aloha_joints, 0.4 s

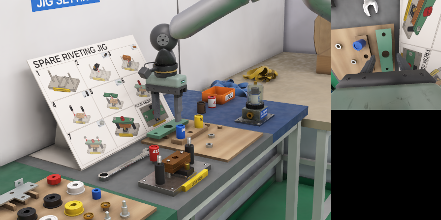R joints -20 50 8 70 -7 60 -60, 626 269 61, 0 0 -100, 100 -1 0, 62. Torso joints 514. Camera -113 1349 495, 54 -78 -30, -83 -56 -4
[-0.352, 0.869, 0.142, 1.229, -0.127, 1.052, -1.054, 0.56, 0.514]

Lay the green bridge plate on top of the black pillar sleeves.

[-0.352, 0.877, 0.140, 1.233, -0.130, 1.040, -1.052, 0.56, 0.514]
